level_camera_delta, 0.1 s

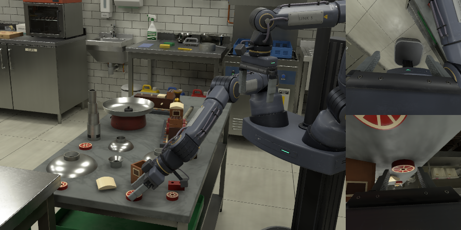R -107 638 1134, -71 71 3, -4 0 -100, 66. L 265 310 1171, 0 100 0, -55 0 84, 110. Base. Camera 1441, 1 31 95, 100 -3 0

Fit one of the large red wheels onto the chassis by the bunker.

R500506500500500500460 L500500500500500500500
